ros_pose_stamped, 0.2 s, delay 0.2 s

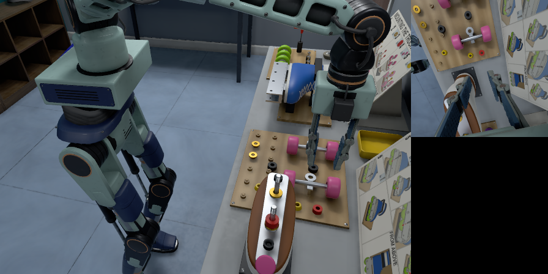R 598 -209 217, 0 0 -100, 100 -9 0, 40. Base. Camera 462 -741 684, -17 76 -63, 98 18 -4
pose: {position: {x: 0.5982, y: -0.2095, z: 0.2171}, orientation: {x: 0.739, y: 0.674, z: -0.002, w: 0.000}}
gripper: {position: 0.0399}
base: {forward: 0.0000, left: 0.0000, turn_left: 0.000}

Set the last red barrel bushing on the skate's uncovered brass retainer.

pose: {position: {x: 0.6163, y: -0.1809, z: 0.1260}, orientation: {x: 0.738, y: 0.674, z: 0.002, w: 0.001}}
base: {forward: 0.0000, left: 0.0001, turn_left: 0.000}
